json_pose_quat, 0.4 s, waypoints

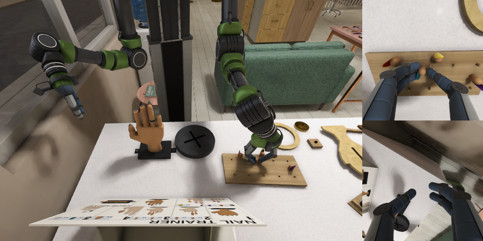R 353 -450 173, 20 7 -98, -92 -33 -21, 25, tips 0 -22 146, 12 21 147, -12 21 147. L 637 150 34, 0 0 -100, 42 91 0, 12, tips 0 16 145, 12 -14 147, -12 -14 147. Camera 920 -194 584, -70 16 -69, 26 97 -3
{"right": {"position": [0.353, -0.450, 0.173], "rotation": [0.084, -0.812, 0.574, -0.060], "gripper": 0.025, "thumb": [0.000, -0.022, 0.146], "index": [0.012, 0.021, 0.147], "middle": [-0.012, 0.021, 0.147]}, "left": {"position": [0.637, 0.150, 0.034], "rotation": [0.001, -0.213, -0.977, -0.001], "gripper": 0.012, "thumb": [0.000, 0.016, 0.145], "index": [0.012, -0.014, 0.147], "middle": [-0.012, -0.014, 0.147]}}

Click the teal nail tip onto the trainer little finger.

{"right": {"gripper": 0.026}, "left": {"gripper": 0.000, "thumb": [0.000, 0.003, 0.141], "index": [0.012, -0.002, 0.143], "middle": [-0.012, -0.003, 0.143]}}
